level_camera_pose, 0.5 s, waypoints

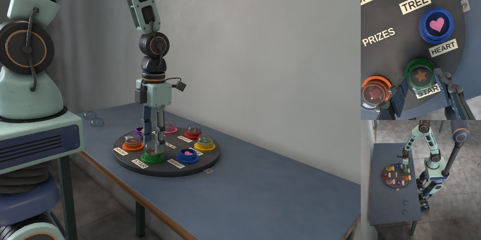R -67 339 764, 0 100 0, 60 0 -80, 53. Base. Camera 412, 1 33 94, 100 -4 0
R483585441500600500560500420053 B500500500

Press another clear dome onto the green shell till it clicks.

R483586441500600500560500420042
